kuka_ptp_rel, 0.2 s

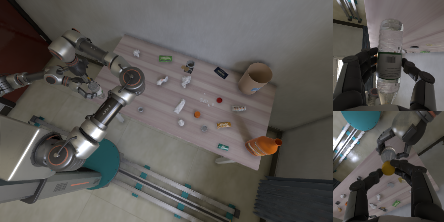R joints 92 24 -82 102 -87 98 -149, 457 -58 222, 0 0 -100, 68 74 0, 23, tips 0 -20 144, 23 13 144, 0 20 146, -23 79 144. L joints 41 36 -64 108 -100 38 57, 450 -48 85, 14 -87 -48, 99 16 0, 50, tips 0 36 144, 23 -30 146, 0 -31 146, -23 -29 146. Torso joints 593. Base. Camera 136 -627 1005, 32 11 -94, 30 -95 -1

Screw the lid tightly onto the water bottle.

R: PTP_REL {A1 0.27, A2 0.16, A3 -0.31, A4 0.27, A5 0.26, A6 -0.23, A7 21.43}
R: GRIP(7.8)
R: SET_ring({ring_x 0.0, ring_y -1.4, ring_z 1.3})
L: PTP_REL {A1 0.00, A2 -0.02, A3 0.00, A4 -0.07, A5 0.06, A6 0.00, A7 -0.07}
L: GRIP(35.0)
